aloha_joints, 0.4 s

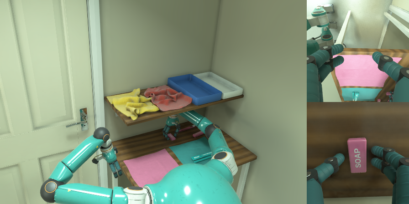R joints 100 59 -42 66 75 -106 -64, 645 -312 18, 0 1 -100, 1 100 1, 46, tips 0 -32 146, 12 31 147, -12 31 147. L joints 94 85 -29 128 -64 96 70, 392 194 123, 1 -26 -97, 100 -4 2, 49, tips 0 34 145, 12 -32 147, -12 -32 147. Torso joints 310. Base. Camera -629 612 1069, 76 -46 -46, -50 -86 4
[1.649, 1.487, -0.504, 2.233, -1.119, 1.679, 1.216, 0.39, 0.000, 0.034, 0.145, 0.012, -0.032, 0.147, -0.012, -0.032, 0.147, 1.739, 1.035, -0.726, 1.151, 1.306, -1.854, -1.124, 0.37, 0.000, -0.032, 0.146, 0.012, 0.031, 0.147, -0.012, 0.031, 0.147, 0.310, 0.000, 0.000, 0.000]

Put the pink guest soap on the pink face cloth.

[1.649, 1.487, -0.504, 2.233, -1.119, 1.679, 1.216, 0.39, 0.000, 0.034, 0.145, 0.012, -0.033, 0.146, -0.012, -0.033, 0.146, 1.743, 1.031, -0.731, 1.146, 1.302, -1.858, -1.123, 0.26, 0.000, -0.023, 0.146, 0.012, 0.022, 0.147, -0.012, 0.022, 0.147, 0.310, 0.000, 0.000, 0.000]
